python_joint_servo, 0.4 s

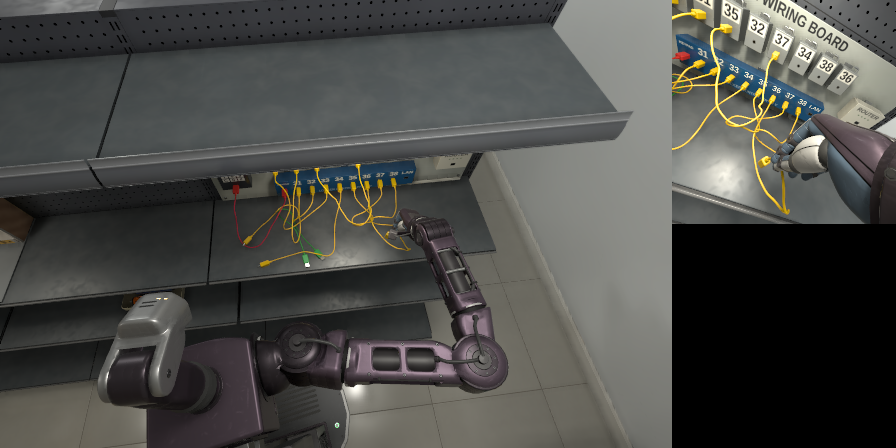R joints 77 116 -79 113 95 -49 22, 332 -479 1198, 9 23 -97, 94 -35 0, 0, tips 11 36 105, 18 40 105, 3 42 107, -11 38 102, -23 40 92. Torso joints 835. Base. Camera -48 -202 2001, 48 -13 -87, -28 -96 -1
arm.servo_j([1.350, 2.026, -1.371, 1.965, 1.667, -0.848, 0.380])
arm.gripper.move(0.000)
arm.move_thumb(0.011, 0.036, 0.105)
arm.move_index(0.018, 0.040, 0.105)
arm.move_middle(0.003, 0.042, 0.107)
arm.move_ring(-0.011, 0.038, 0.102)
arm.move_little(-0.023, 0.040, 0.092)
torso.move(0.835)
base.move(0.000, 0.000, 0.000)

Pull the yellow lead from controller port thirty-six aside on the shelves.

arm.servo_j([1.440, 1.971, -1.459, 1.843, 1.998, -0.930, -0.122])
arm.move_thumb(0.015, 0.054, 0.099)
arm.move_index(0.017, 0.032, 0.101)
arm.move_middle(0.004, 0.034, 0.103)
